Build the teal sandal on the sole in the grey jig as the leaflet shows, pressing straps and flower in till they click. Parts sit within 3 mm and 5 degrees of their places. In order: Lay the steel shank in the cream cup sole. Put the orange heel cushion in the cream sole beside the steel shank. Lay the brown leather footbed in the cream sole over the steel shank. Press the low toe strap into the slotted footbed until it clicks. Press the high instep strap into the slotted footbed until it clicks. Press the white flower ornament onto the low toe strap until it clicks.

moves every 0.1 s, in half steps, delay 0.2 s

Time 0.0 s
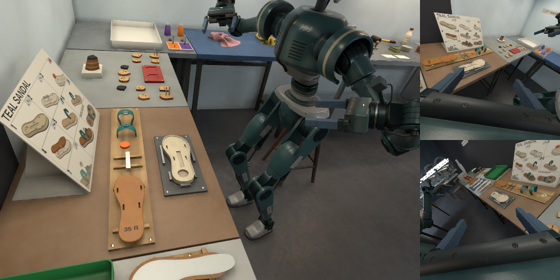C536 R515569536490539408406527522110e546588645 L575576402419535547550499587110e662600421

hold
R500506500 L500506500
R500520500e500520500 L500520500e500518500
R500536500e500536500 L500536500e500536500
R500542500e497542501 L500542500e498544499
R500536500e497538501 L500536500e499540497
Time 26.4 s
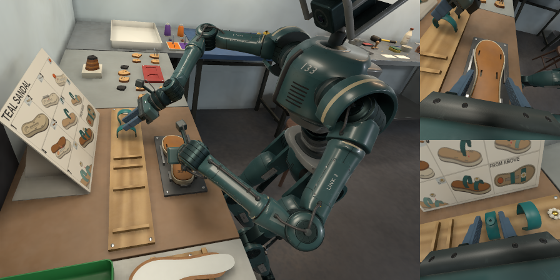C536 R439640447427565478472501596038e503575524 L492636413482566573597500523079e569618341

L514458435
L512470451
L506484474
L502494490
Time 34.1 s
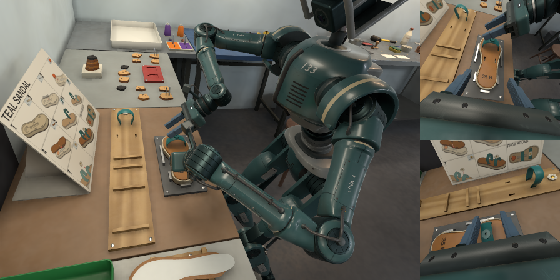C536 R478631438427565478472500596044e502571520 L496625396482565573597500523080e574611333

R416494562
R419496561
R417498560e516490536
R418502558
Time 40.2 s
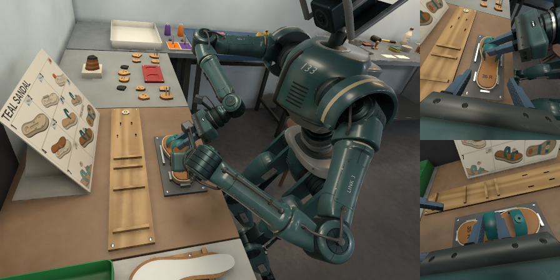C536 R490632420427565478471500596024e501572498 L496625396482566573597500523080e574611333

hold
R500508500
R500518500
R500528500
R499530502
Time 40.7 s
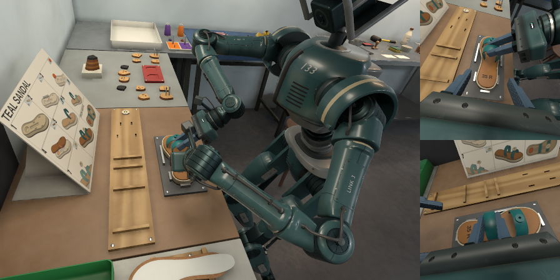C536 R490633420427565478471500596024e501573498 L496625396482566573597500523080e574611333

R499536502
R499544502
R499546502
R499548502
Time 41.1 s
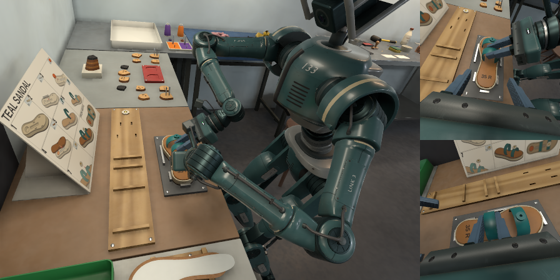C536 R490634420426564477471501596024e501574498 L497624397482566573597500523080e574611333

R499548502502500494500
hold
hold
R499530502
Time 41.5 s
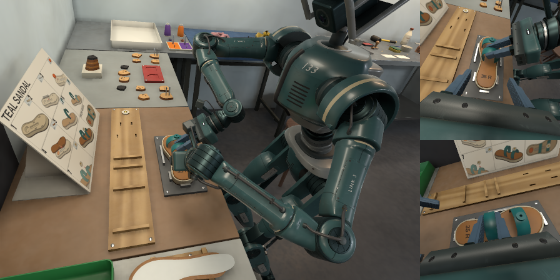C536 R490634420425562477471501596024e501575497 L497625397482566573597500523080e574611333

R500514500e499494502
R500504500e499490502
R500498500e499490502
R502496501e499494504
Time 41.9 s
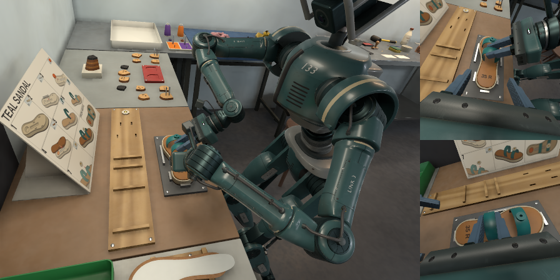C536 R490634420425563477471501596023e501574497 L496625396482566573597500523080e574611333

Re499496502
hold
hold
hold
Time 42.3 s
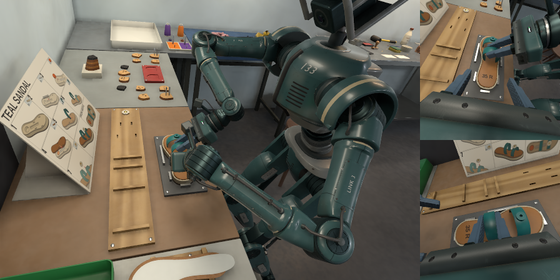C536 R490634420427565477471501596023e501573498 L496625396483566574597500523080e574611333

R500502500
R500504500500500500512
R500504500
hold
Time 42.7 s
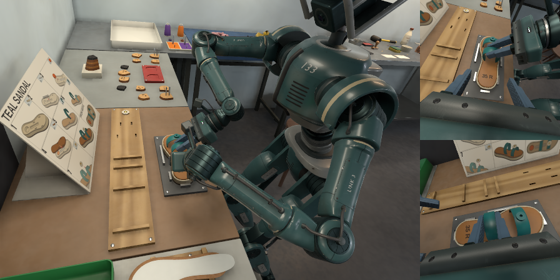C536 R490634420427565477471501596024e501573498 L496625396482566573597500523080e574611333

R500502500
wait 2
R494476498
R487454501500500500515
R466462528500498500500
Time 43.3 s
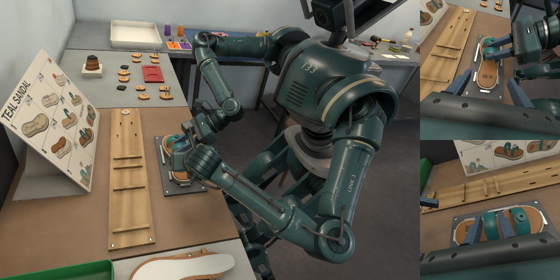C536 R490635420427565477471501596035e501573498 L496625396482566573597500523080e574611333

R447488559500496500500e499474581 Le498500499
R432504581500494500500e504478600
R428504586500494500500
R425504589500494500500
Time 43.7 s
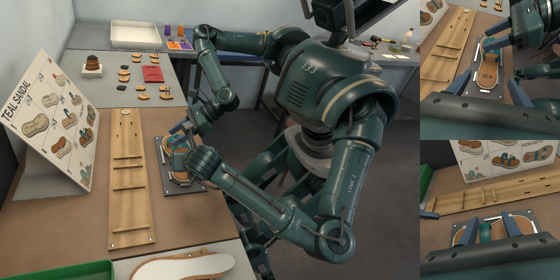C536 R482628428427565476469501595050e501567512 L496625397483566573597500523080e574611332

R427504590500492500500
R425504589500492500500e532488594
R427504590500494500500e535488582
R427504590500494500500e537490576
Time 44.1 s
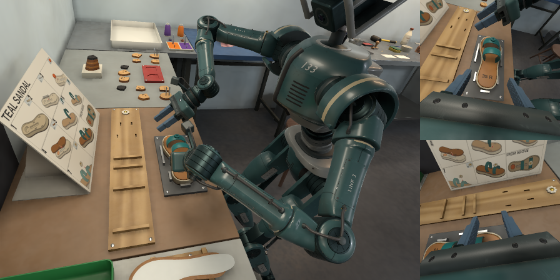C536 R466629446429565472464501593050e506566534 L496625396482566573597500523080e574611332

R428506588500494500500e535492565
R428514586500494500500e529496548
R429524584500494500500e525514540
R432536583500494500500e523524535
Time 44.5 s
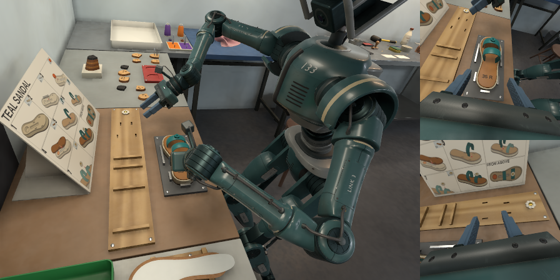C536 R453630462430564469460501592050e512564545 L496624396482566573597500523080e574611332

R434542582500496500500e514526520
R449540566500496500500e506524511
R459530551e506520507
R478518528
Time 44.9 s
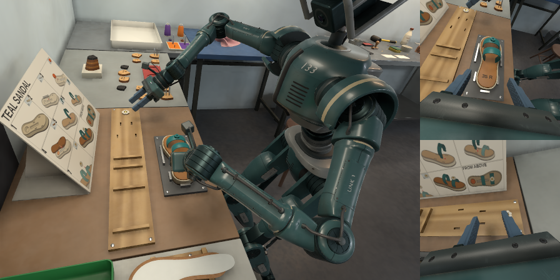C536 R436638481432565466457501590050e517569552 L496625397482566573597500523080e574611332

R489508511
hold
hold
hold
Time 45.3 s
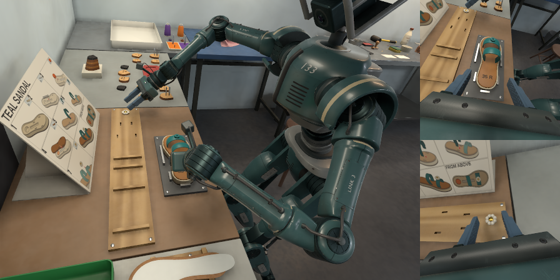C536 R432642486432564465456501590050e517570552 L496625396482566573597500523080e574611332

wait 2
R493510495
R486522491500500500492
R485528490
R490526492
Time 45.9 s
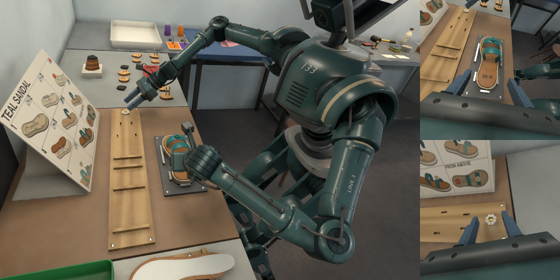C536 R431643485432564465456501590049e516572551 L496625396482566573597500523080e574611332

R495518496
R496512499
R498506499
hold
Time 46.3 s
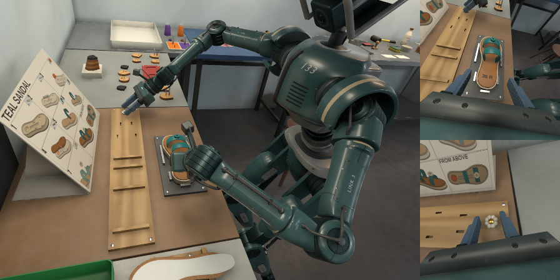C536 R429648484432564465456501590042e514575548 L496625396482566573597500523080e574611332

R500500500
R500500500502500501460
R500500500502500501460
R500500500500500500460
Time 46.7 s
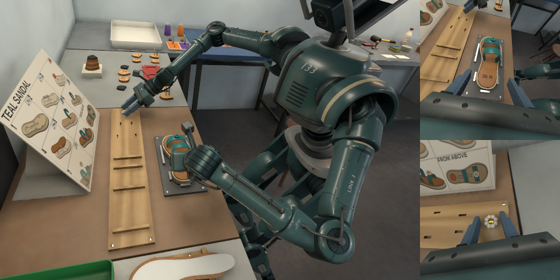C536 R429648484432564465456501590042e514575548 L496625396482566573597500523080e574611332

R500500500
hold
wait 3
R500486500
R503472497
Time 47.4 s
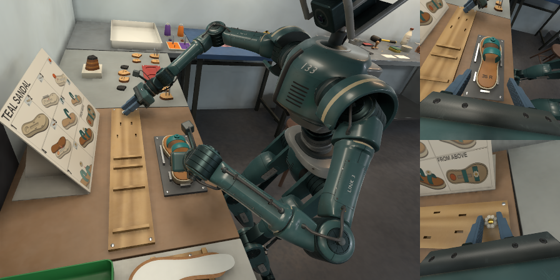C536 R429648484432564466456501590029e514575548 L496625396482566573597500523080e574611332

R521464478
R545466455e502482505
R560466438e501486503
R570462428
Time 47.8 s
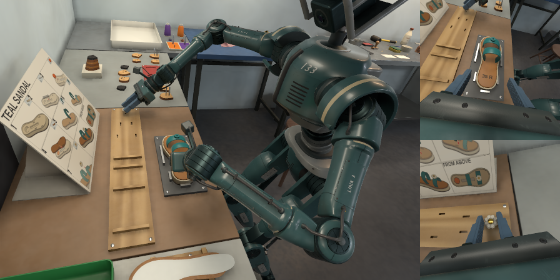C536 R431644482432564466456501590029e515573550 L496625397482566573597500523080e574611332

R574458424
R574458424500498500500
R575464422e483490476
R577470422e476488463
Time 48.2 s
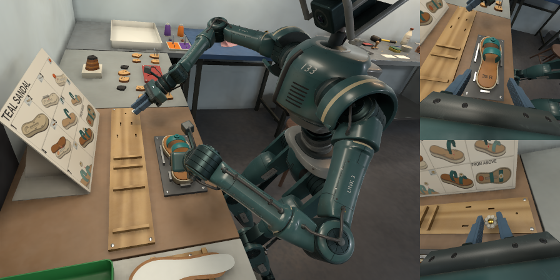C536 R447634467431564466456500590029e514571549 L496625397482566573597500523080e574611332

R578478421
R578486419
R580496419
R577502422e469512424
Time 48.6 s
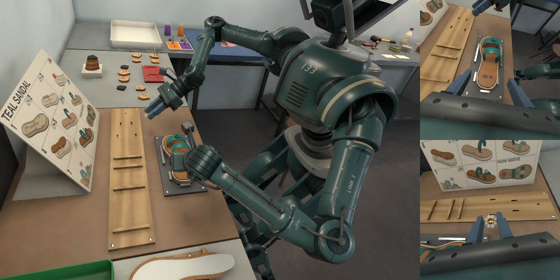C536 R463628451432564466455500589029e509570539 L496625396482566573597500523080e574611332

R564506435
R549504450
R530504471
R511502487
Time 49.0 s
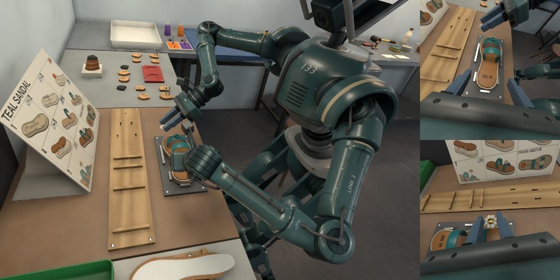C536 R477628437432564466455500589029e504572528 L496625396482566573597500523080e574611332

R501500496500498500500
hold
hold
hold
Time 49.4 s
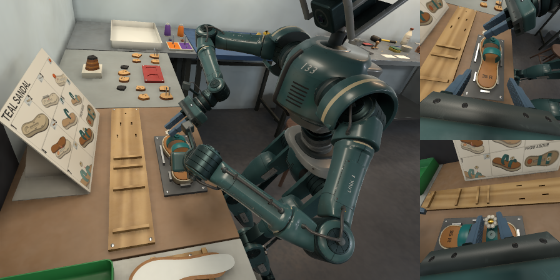C536 R481629433432564465455500589029e503574524 L496625396482566573597500523080e574611332

hold
R519500505
R537502510
R534504511
R517506506
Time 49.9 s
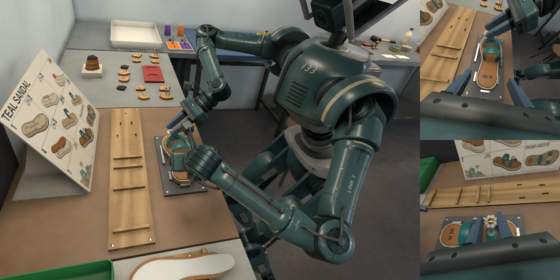C536 R485629434432564465454500589029e503575524 L496625396482566573597500523080e574611332

R507510503e500500496
R503510499
R501506498
hold
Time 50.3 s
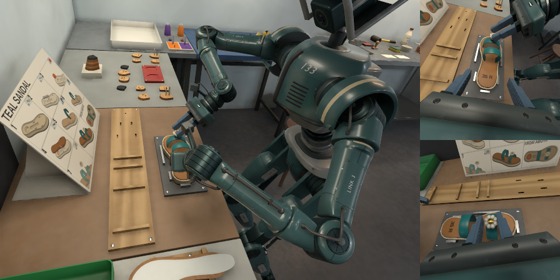C536 R487630435432564465455500589029e503575524 L496625396482566573597500523080e574611332

hold
hold
R500514500
R500526500
R501534503
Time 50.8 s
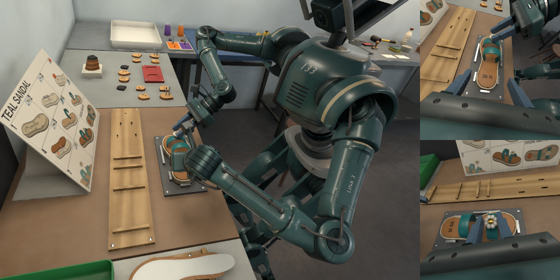C536 R487631435432564465455500589029e503575524 L496625396482566573597500523080e574611332

R501542503
R501546503
R501548503
hold
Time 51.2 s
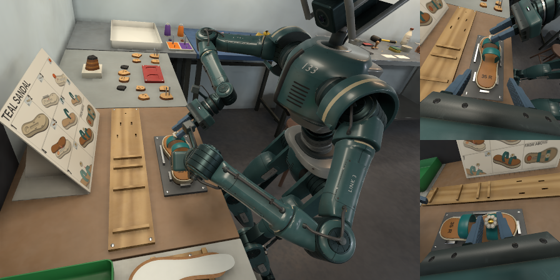C536 R487631435429561464455500589029e503578524 L497624397482566573597500523080e574611332

hold
hold
R501528503
R501512503
R502504501e498488499
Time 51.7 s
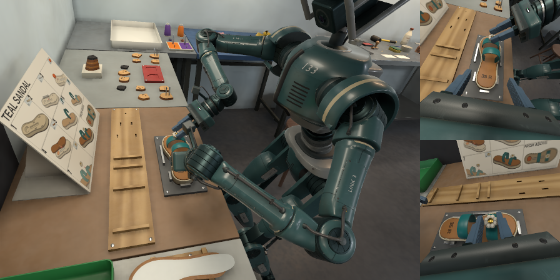C536 R487632435429560464455500589029e503578524 L497625397482566573597500523080e574611332

R502496501e498486499
R502494501e498488499
hold
hold
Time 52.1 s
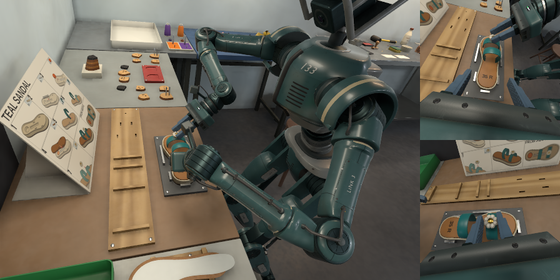C536 R487632435432564465454500589029e503576524 L496625396482566573597500523080e574611332

hold
hold
hold
R501502503
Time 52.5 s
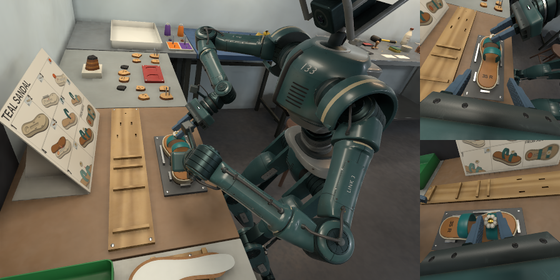C536 R487631435432564465454500589029e503576524 L496625396482566573597500523080e574611332

R501506503500500500511
hold
R500502500
hold
hold
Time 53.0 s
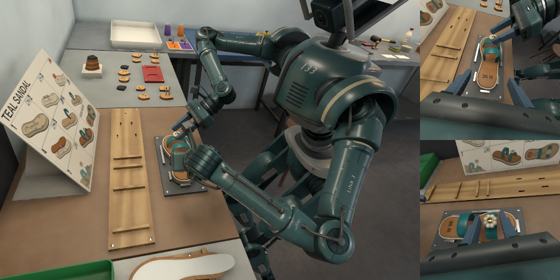C536 R487632435432564465454500589040e503576524 L496625396482566573597500523080e574611332

hold
R504486501
R509470504500500500540
R525458512
R542452520
R550450526e502468511
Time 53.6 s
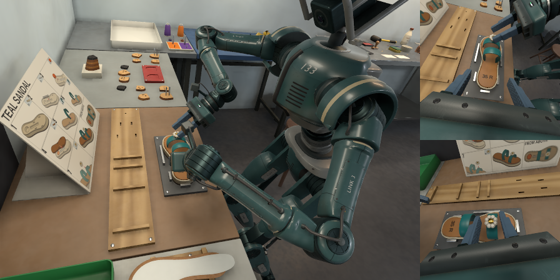C536 R488628436432564465454500589046e503574525 L496625396482566573597500523080e574611332

R550450526
R542458520
R530470516
R516486508
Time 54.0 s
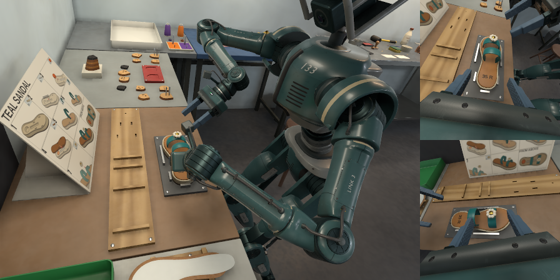C536 R497618440432564465454500589078e504569527 L496625396482566573597500523080e574611332

R506496502
hold
hold
hold
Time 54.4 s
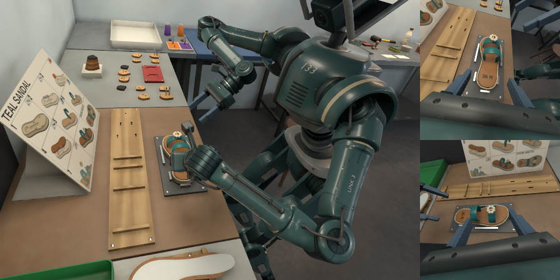C536 R502614443432564465454500589080e504567528 L496625396482566573597500523080e574611332

hold
hold
hold
hold
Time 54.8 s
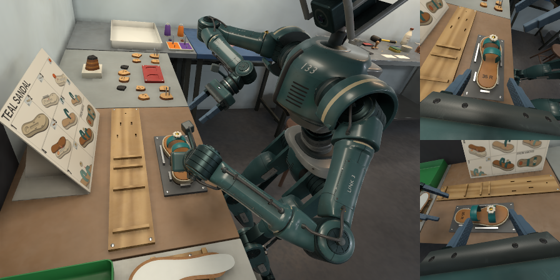C536 R501614442432564465454500589080e504567527 L496625396482566573597500523080e574611332

hold
hold
hold
hold
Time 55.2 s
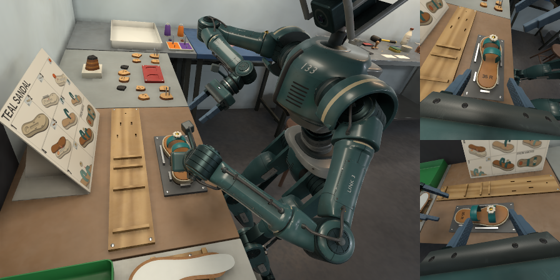C536 R501614442432564465454500589080e504567527 L496625396482566573597500523080e574611332

done
